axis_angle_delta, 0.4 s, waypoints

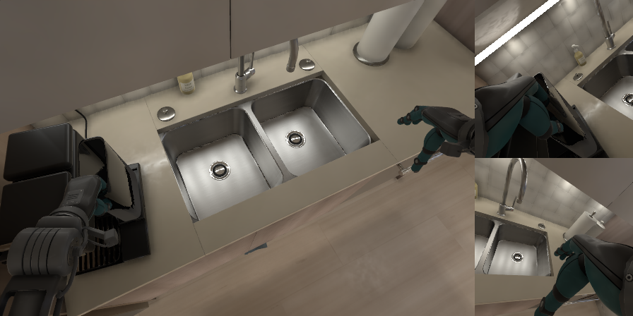R 511 -323 310, 3 1 -100, 88 -48 3, 96, tips 15 -12 123, 21 106 124, 4 106 125, -13 107 122. L 717 342 210, 19 -4 -98, -96 22 -20, 3, tips 15 -30 125, 20 -49 124, 4 -47 122, -13 -54 124. Base. Camera 418 154 803, 40 -20 -89, -43 -90 2

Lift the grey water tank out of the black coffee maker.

right position: 0.0 0.0 0.0
left position: -0.1 -1.2 2.3; rotation: -0.12 -0.24 -0.96 2.9; gripper: 0.0; thumb: 0.6 -4.2 -2.2; index: -0.1 2.1 -1.1; middle: 0.0 0.4 -0.2; ring: 0.1 0.8 -0.3
base: 0.0 0.0 0.0
